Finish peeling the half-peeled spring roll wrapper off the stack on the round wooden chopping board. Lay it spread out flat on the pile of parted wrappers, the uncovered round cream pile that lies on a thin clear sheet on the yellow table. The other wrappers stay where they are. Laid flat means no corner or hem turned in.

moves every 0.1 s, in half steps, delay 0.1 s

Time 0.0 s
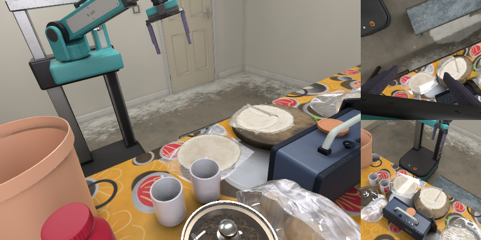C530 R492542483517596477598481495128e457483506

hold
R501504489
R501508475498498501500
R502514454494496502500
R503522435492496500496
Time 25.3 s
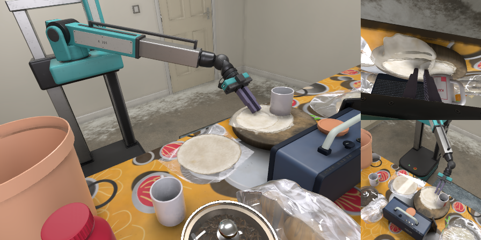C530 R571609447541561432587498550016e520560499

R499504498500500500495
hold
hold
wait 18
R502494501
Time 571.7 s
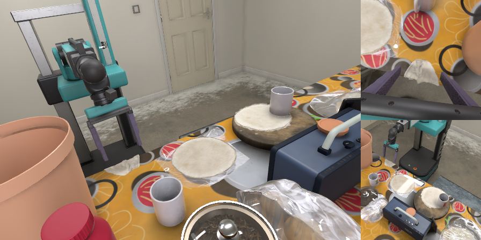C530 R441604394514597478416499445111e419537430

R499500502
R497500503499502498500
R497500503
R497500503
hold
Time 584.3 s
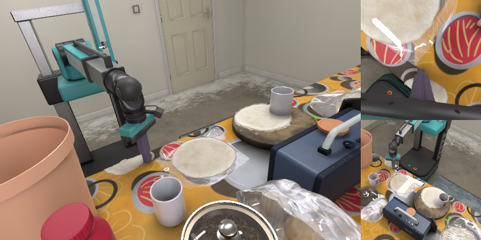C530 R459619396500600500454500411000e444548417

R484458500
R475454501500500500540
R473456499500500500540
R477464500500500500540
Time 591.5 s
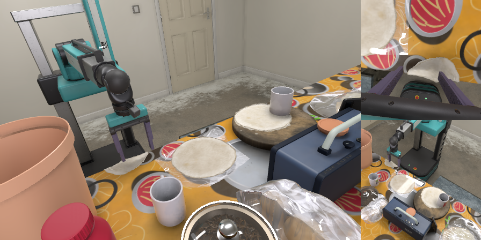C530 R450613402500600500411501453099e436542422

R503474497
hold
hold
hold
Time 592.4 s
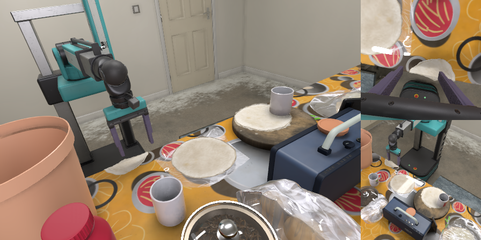C530 R451607401501600501414502449099e436537421

R500504494500476500492
R500504492501472502500
R500504492499470502494
R500506494498466501500
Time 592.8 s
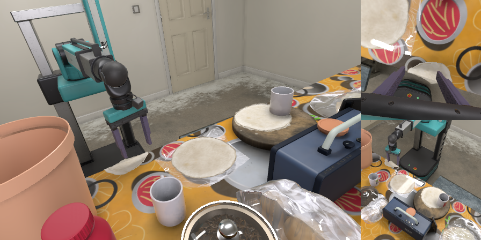C530 R451608399501600501423501436088e437538419

R500506494500466500500
R500506492500468500500
R500506492498472501500
R499506496498478501500
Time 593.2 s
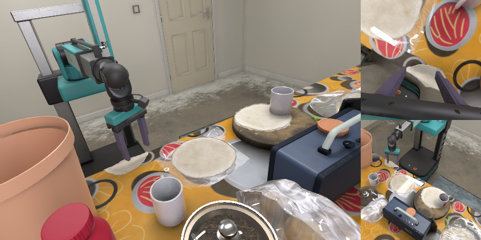C530 R451609398500600501441501419082e437539418

R499506496500484500497
R501506498500488500500
R501508498
R500514500500498500500
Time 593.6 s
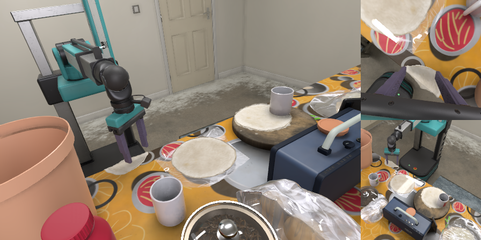C530 R451610397500600500452500412082e437540418

R500522500500500500504
R500528500
R500528500500500500506
R499526498
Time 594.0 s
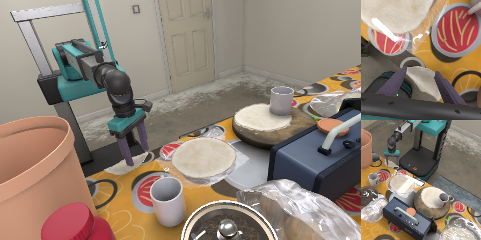C530 R451614397500600500453500412079e437544418

R499520498
R500510500
hold
hold
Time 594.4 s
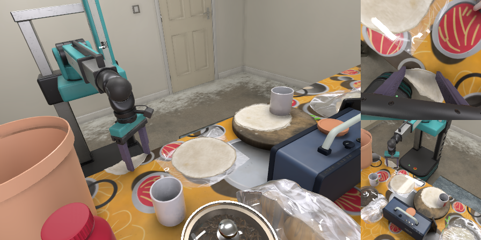C530 R451619397500600500453500412085e437547418

hold
R500504500
R500510500
R500514500
R500514500
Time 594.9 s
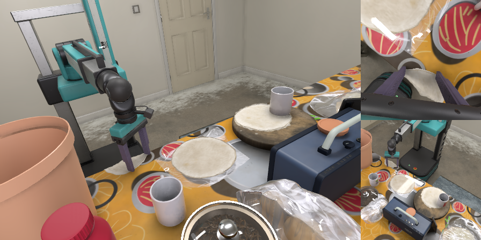C530 R451620397500600500453500412085e437548418

R500518500
R500522500
R500524500
hold
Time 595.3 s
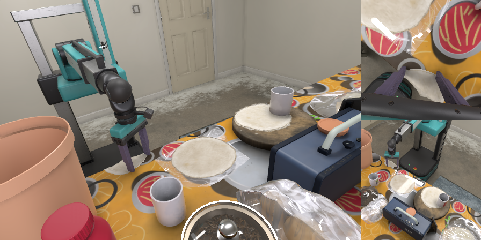C530 R451620397500600500453500412085e437548417

hold
hold
R500526500
R499528498500500500506
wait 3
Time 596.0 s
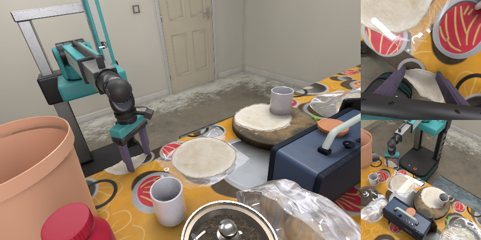C530 R451620397500600500453500412090e437549417

R499530498500500500506
hold
R499528498
hold
R499528496500500500507
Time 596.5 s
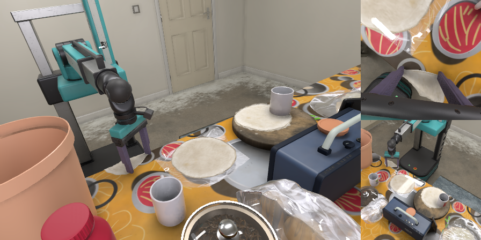C530 R451620397500600500453500412095e437549417

R499530496
hold
hold
R499528496500500500507
hold
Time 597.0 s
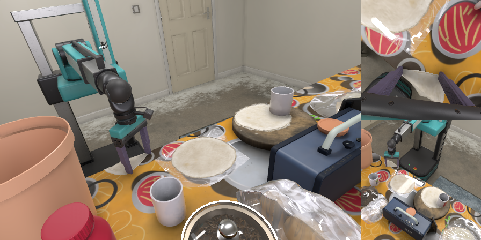C530 R451620397500600500453500412100e437549417

R499530498
hold
R499530498500500500507
R499530496
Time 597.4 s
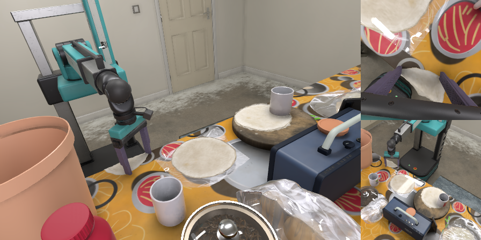C530 R451620396500600500453500412106e437549416

hold
hold
R499530498500500500507
R499530496
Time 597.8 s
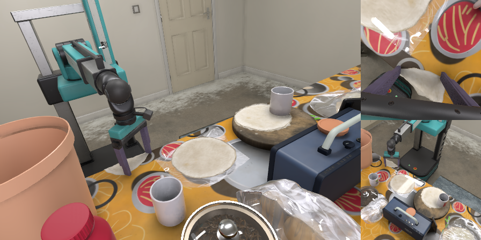C530 R450620396500600500453500412117e437549416

hold
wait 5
R502526499500500500497
R502520499
R502516499500500500493
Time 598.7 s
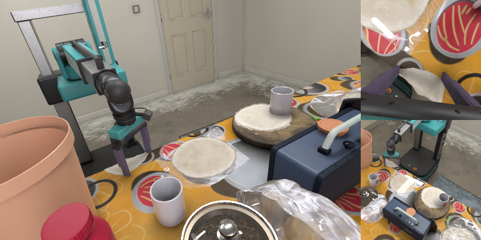C530 R450620396500600501453500412117e437549416

R502514501
R502512501500498500496
hold
hold
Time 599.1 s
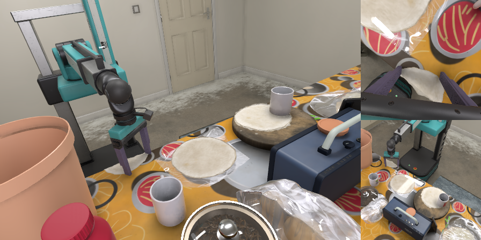C530 R451620396500600501453500412107e437548416

R502512501499500498500
hold
hold
R500492500500500500500
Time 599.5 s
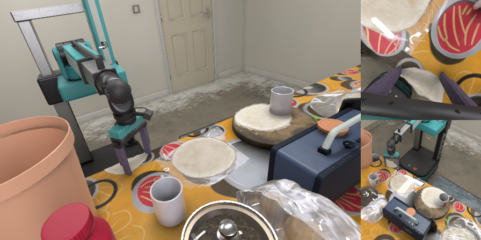C530 R451620396500600500453500412107e437548416

R501478502
R499460504
R497448505
R497450505
